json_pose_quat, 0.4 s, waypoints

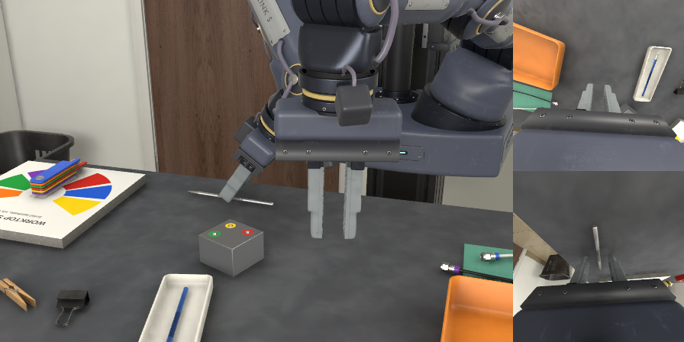R 431 -127 22, 6 -57 -82, 99 10 0, 36. L 694 139 138, 0 0 -100, 40 -92 0, 20. Camera 1200 328 411, -82 -44 -38, -47 88 -2
{"right": {"position": [0.431, -0.127, 0.022], "rotation": [0.222, 0.640, 0.708, -0.201], "gripper": 0.036}, "left": {"position": [0.694, 0.139, 0.138], "rotation": [0.001, 0.979, 0.205, 0.001], "gripper": 0.020}}

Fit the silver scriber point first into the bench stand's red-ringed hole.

{"right": {"position": [0.431, -0.127, 0.015], "gripper": 0.000}, "left": {"position": [0.695, 0.139, 0.138]}}
